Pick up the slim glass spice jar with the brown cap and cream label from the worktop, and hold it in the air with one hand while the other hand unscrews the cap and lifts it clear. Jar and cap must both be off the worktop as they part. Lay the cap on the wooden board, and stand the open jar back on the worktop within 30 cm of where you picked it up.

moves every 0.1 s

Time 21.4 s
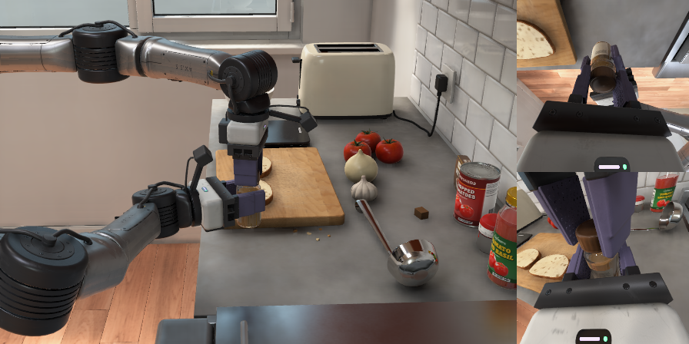C524 R501622499592500538538500408042e436603405 L496614497500600500482500402038e428569541

L500500500500497500490
L500500500500485500490
L501499500500470500500
L501499500500455500500
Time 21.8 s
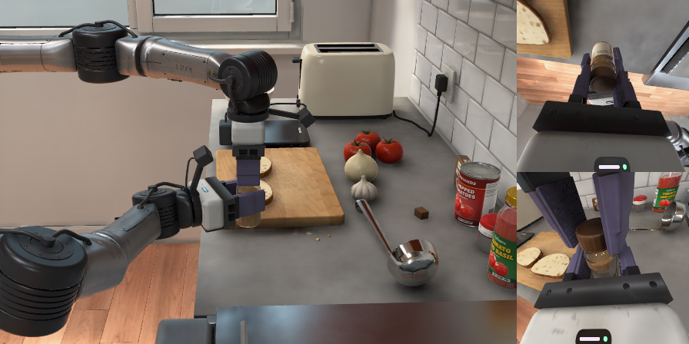C524 R501622499592500540540500408042e435603404 L496614497500600500510500401038e428569541

L501499500500446500500
L500500500500442500500
L500500500500442500500
L500500500500444500500
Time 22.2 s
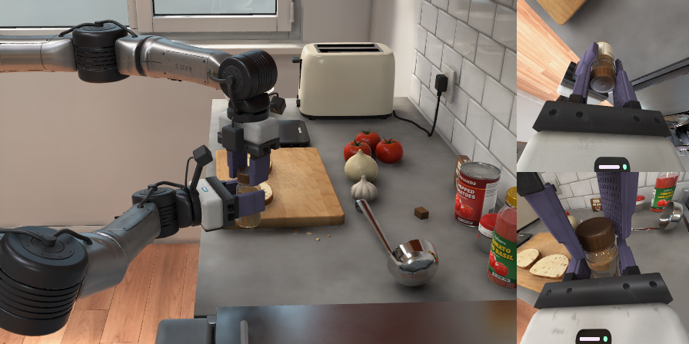C524 R501622499592500538538500408042e436603405 L496614497500600500581500441038e428569541

L500499500500444500500
L500499500500443500500
L500499500500443500500
L500500500500443500500
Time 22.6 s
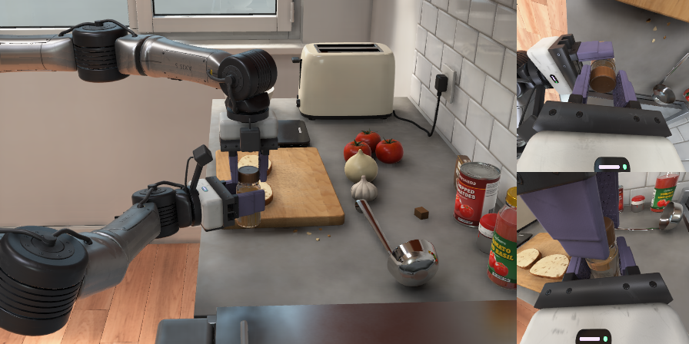C524 R501622499592500538538500408042e436603405 L496613497500600500598500520038e428569541

L500500500500444500500
L500500500500444500500
L500499500500444500500
L500499500500443500500
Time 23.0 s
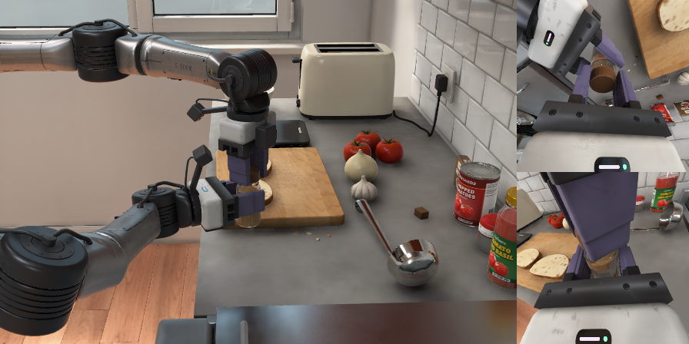C524 R501622499592500538538500408042e436603405 L496613497500600500552500585038e428569541

L500499500500443500500
L500500500499443500500
R500500500500501500500 L500500500499443500500
L500499500500443500500
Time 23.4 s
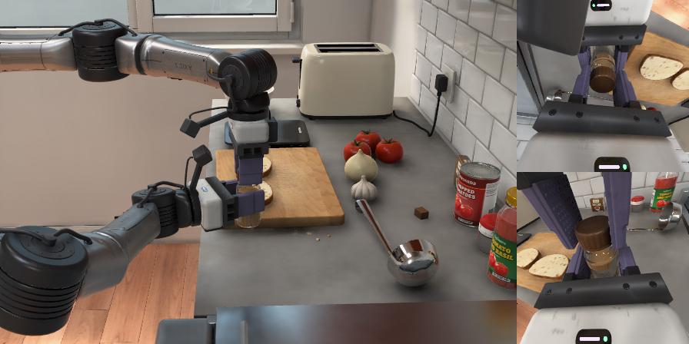C524 R501622499593500538538500407042e436603405 L496613497500600500471500596038e428568542

L500498500500444500500
L500497500500444500500
L500497500500443500500
L501497500500443500500
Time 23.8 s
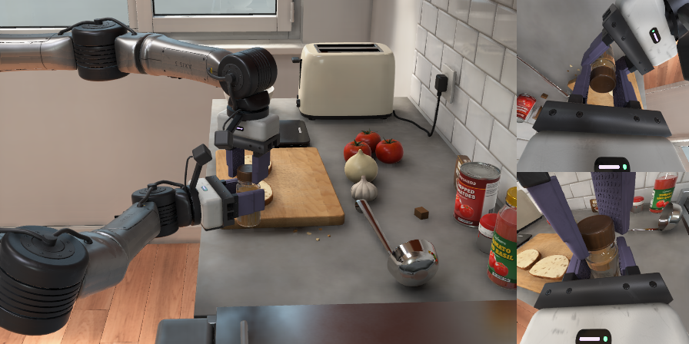C524 R501621499593500538538500407042e436603405 L496613497500600500410500544038e428568541

L501496499500445500500
L500496499500452500500
L500496500500461499500
L500499501500477500500
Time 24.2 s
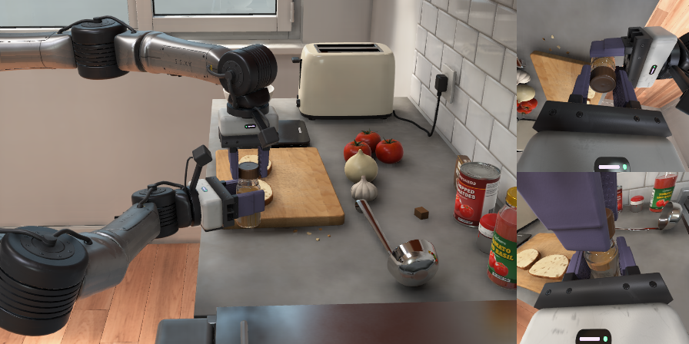C524 R501622499593500538538500407042e436603405 L496611497500600500402500481038e428567541

hold
hold
hold
L499490502
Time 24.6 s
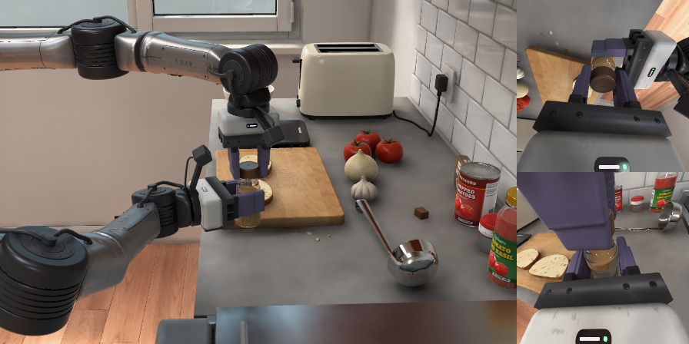C524 R501622499593500538538500407042e436603405 L496611497500600500402500478038e428567541

L499481508
L498482525500497500500
L496492542500495500500
L493500553500494500500
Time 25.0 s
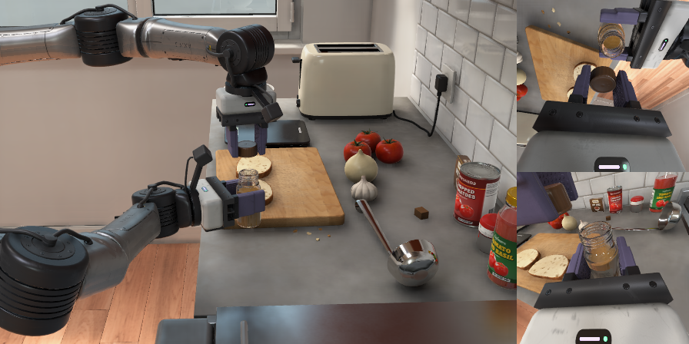C524 R501622499593500538538500407042e436603405 L495605509500600500404500474038e427564551

L493504555500494500500
R500501500 L493507555500493500500
R501502500 L494509554500493500500
R500504500 L493511555500493501500
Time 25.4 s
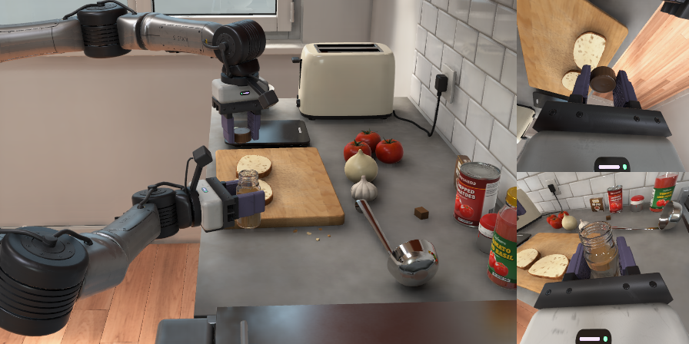C524 R501622499593500538538500407042e435603405 L492608533501600500407501464038e423565573

R500505500 L493512555500493501500
R500505499 L493513554500493500500
R500505500 L494514553500493500500
R500506500 L494516553500493500500
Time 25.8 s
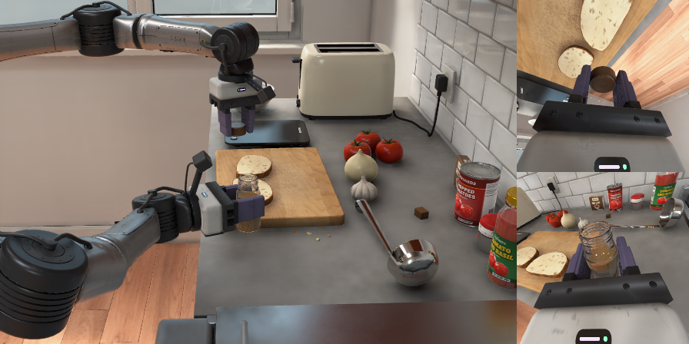C524 R500625499593500538538500407042e435605405 L489614556500600500411500455038e416568588

R500507500 L494518553500493500500
R500506500 L494519552500493500500
R500506500 L494520551500493500500
R501505500 L494522547500494500500
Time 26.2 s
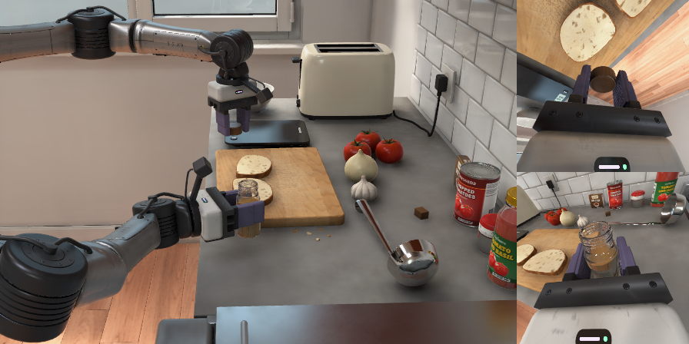C524 R500627499593500538538500407042e435606406 L487623578500600500416500446038e409572599

R501506500 L495523544500494500500
R500505500 L496524538500494500500
R500505499 L496525532501495500500
R500504499e501498501 L497525525
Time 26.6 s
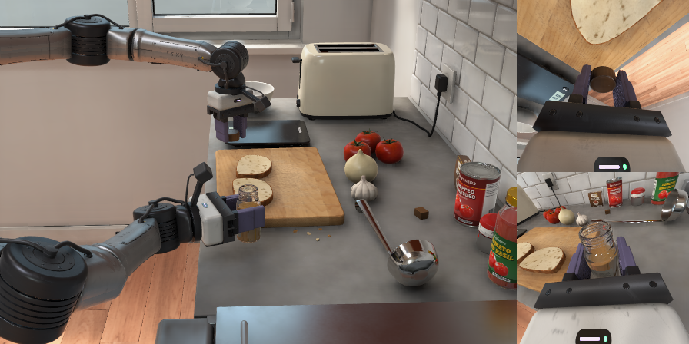C524 R501630499593500538538500407042e434608406 L485633593500600500420500440038e405577604

R500504500e501498501 L498525518
R501502500 L499523511
R500503500 L500520505
R500503500 L500516501
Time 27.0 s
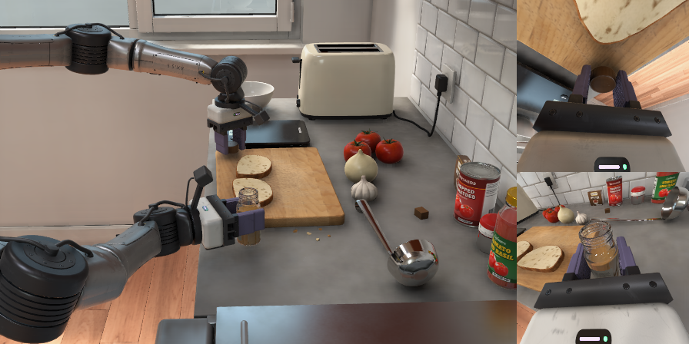C524 R501631499593500538538500407042e434607407 L484642597500600500420500440038e404582604

R500503500 L500512499
L500506500
hold
L500503500
L500503500500499500500
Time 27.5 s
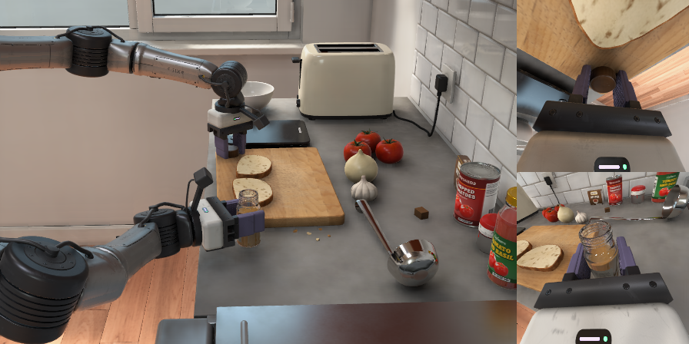C524 R501632499593500538538500407042e434608407 L484644597500600500420500440038e404583603

hold
L500500500500500500500
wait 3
L500500500500500500514
hold
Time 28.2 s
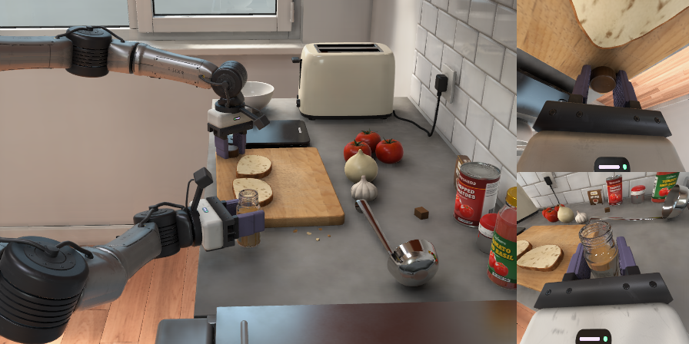C524 R501632499593500538538500407042e434608407 L484644597500600500420500439038e404583603

hold
hold
hold
hold
L500499500
